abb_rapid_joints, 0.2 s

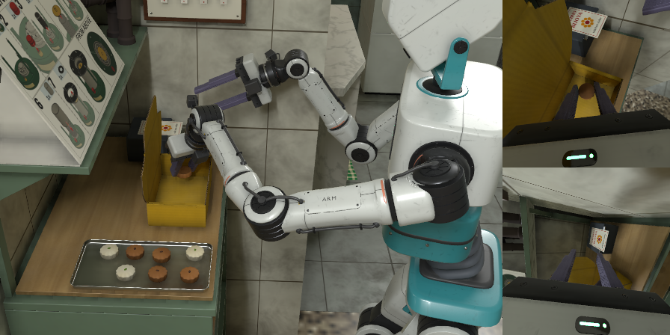R joints 32 10 -6 114 19 -78 91, 642 -186 191, 88 23 -42, -41 -11 -91, 51. L joints 71 11 -65 68 61 -68 6, 647 -38 68, 39 -39 -83, -71 -71 0, 39. Torso joints 358. Base. Camera 133 1212 964, 22 -81 -55, -96 -28 3
T_ROB_R: MoveAbsJ [31.6,10.3,-6.3,113.8,18.8,-78.2,90.9], vmax, fine, tool0;
T_ROB_R: g_MoveTo 51.5;
T_ROB_L: MoveAbsJ [71.0,10.7,-64.9,68.2,60.8,-68.0,6.2], vmax, fine, tool0;
T_ROB_L: g_MoveTo 38.7;
Set_torso [358.3];
Set_base [0.0,0.0,0.0];

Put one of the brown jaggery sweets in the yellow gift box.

T_ROB_R: MoveAbsJ [29.2,8.9,-3.5,113.4,27.4,-75.6,89.8], vmax, fine, tool0;
T_ROB_L: MoveAbsJ [72.0,14.3,-62.9,73.4,64.2,-67.2,7.2], vmax, fine, tool0;
T_ROB_L: g_MoveTo 32.7;
Set_base [0.1,0.0,0.0];
